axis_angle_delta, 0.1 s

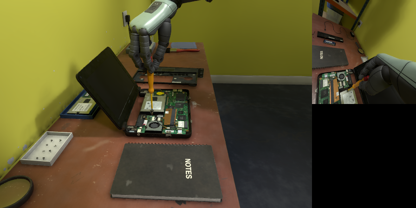R 273 471 161, -2 6 -100, -70 72 6, 3, tips 18 45 148, 31 64 149, 8 70 150, -14 52 67. Camera -289 379 359, 86 13 -49, 13 -99 -4

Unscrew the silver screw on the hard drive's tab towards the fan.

position: 0.1 -0.1 -0.3; rotation: -0.06 0.01 1.00 9.0; gripper: 0.0; thumb: 0.0 1.7 -0.6; index: -0.2 -0.7 -0.3; middle: 0.0 -1.1 -0.5; ring: 0.0 0.0 0.0
